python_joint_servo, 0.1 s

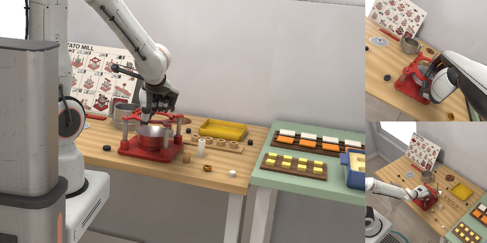R joints 33 -8 140 65 31 -96, 496 -136 126, 14 12 -98, 99 -8 13, 2, tips 25 50 154, 26 83 159, 9 64 89, -15 61 80, -29 55 76. Torso joints 486. Base. Camera -944 -441 596, 95 13 -30, 16 -98 8
arm.servo_j([0.582, -0.135, 2.451, 1.129, 0.534, -1.675])
arm.gripper.move(0.002)
arm.move_thumb(0.025, 0.050, 0.154)
arm.move_index(0.026, 0.083, 0.159)
arm.move_middle(0.009, 0.064, 0.089)
arm.move_ring(-0.015, 0.061, 0.080)
arm.move_little(-0.029, 0.055, 0.076)
torso.move(0.486)
base.move(0.000, 0.000, 0.000)

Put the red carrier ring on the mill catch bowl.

arm.servo_j([0.598, -0.134, 2.484, 1.273, 0.546, -1.838])
arm.gripper.move(0.000)
arm.move_thumb(0.027, 0.066, 0.147)
arm.move_index(0.030, 0.062, 0.144)
arm.move_ring(-0.014, 0.062, 0.079)
arm.move_little(-0.028, 0.055, 0.076)
